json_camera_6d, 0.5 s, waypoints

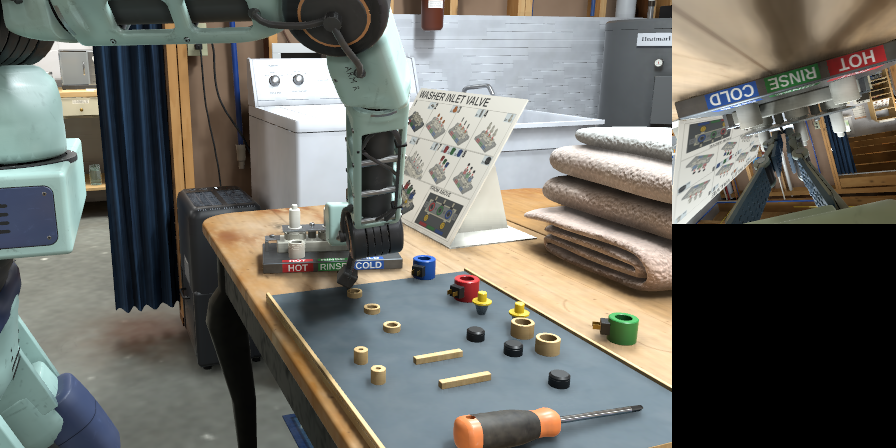R 18 -15 1138, -11 -8 99, -99 3 -10, 8. Camera 1112, 0 -97 -25
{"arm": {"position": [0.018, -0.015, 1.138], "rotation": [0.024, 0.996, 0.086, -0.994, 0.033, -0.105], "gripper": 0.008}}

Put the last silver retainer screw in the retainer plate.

{"arm": {"position": [0.018, -0.011, 1.138], "rotation": [0.023, 0.996, 0.086, -0.994, 0.032, -0.106], "gripper": 0.023}}
